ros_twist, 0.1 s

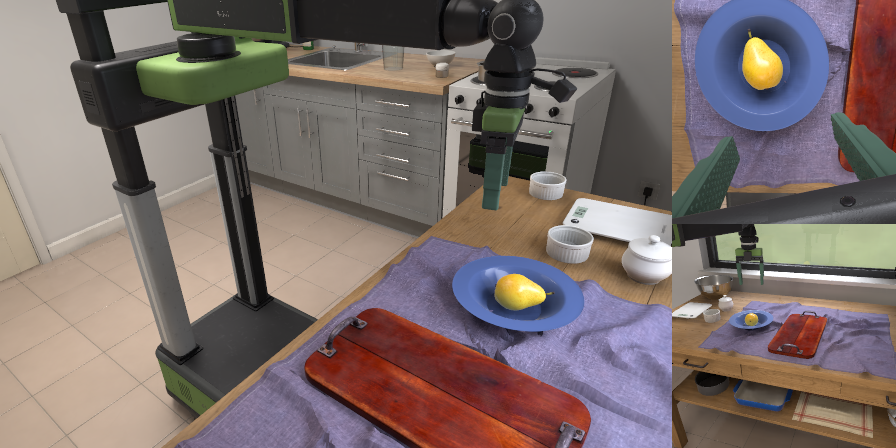R 857 -67 255, -1 -1 -100, 25 -97 0, 85. Camera 1138 -790 614, -58 66 -48, 77 63 -6

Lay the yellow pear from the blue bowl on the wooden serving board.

twist: {linear: {x: 0.105, y: 0.074, z: 0.000}, angular: {x: 0.01, y: 0.05, z: 0.14}}
gripper: {position: 0.085}
